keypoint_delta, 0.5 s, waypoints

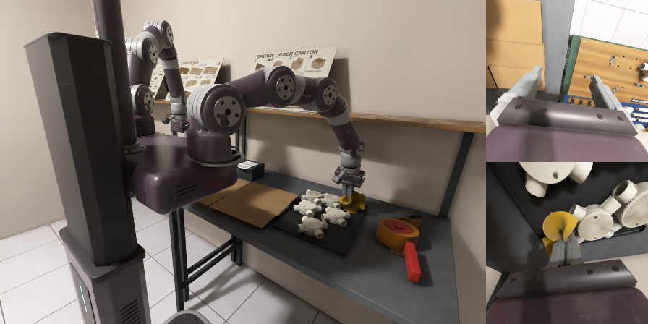R 426 398 826, 17 96 21, -77 0 64, 7. L -296 269 1085, 0 100 0, -77 0 64, 94. Base. Camera 456, 1 30 95, 100 -2 0

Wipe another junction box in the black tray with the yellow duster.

R435443544496500504503500498 L499500500500500499500499499 B500500500
